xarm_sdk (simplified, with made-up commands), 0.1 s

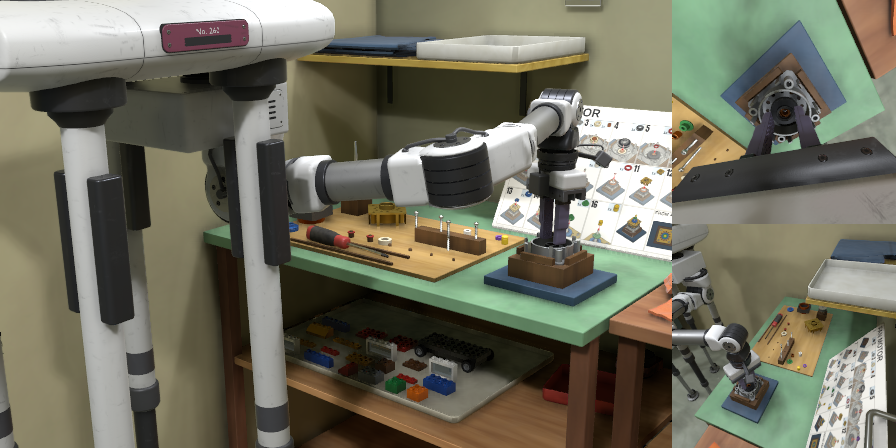R 665 -328 873, -1 1 -100, -48 -88 0, 30. Base. Camera -696 -983 1309, 73 62 -27, 64 -77 -2
arm.set_servo_cartesian([665.2, -327.7, 873.4, -180.0, 0.6, -28.6])
arm.set_gripper_position(231)
base.move(0.0, 0.0, 0.0)

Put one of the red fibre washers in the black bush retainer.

arm.set_servo_cartesian([664.4, -313.4, 902.5, -180.0, 0.6, -28.6])
base.move(-0.1, -0.2, 0.0)
